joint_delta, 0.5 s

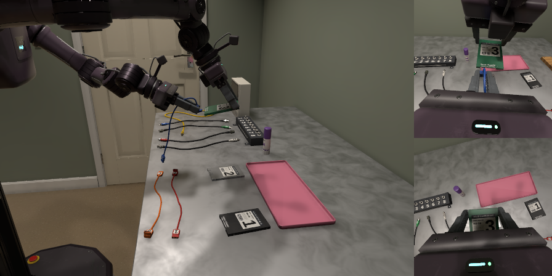R joints 93 33 -92 72 -73 -25 -34, 693 -236 220, 49 -18 -85, -34 -94 0, 69. L joints 47 3 -77 85 19 -60 -134, 593 -181 194, 84 -31 -44, -35 -94 0, 14. Torso joints 757. Camera 378 -972 432, 28 88 -38, 95 -31 -1

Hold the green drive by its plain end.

R500499500499500500500491 L496497515494483510502486
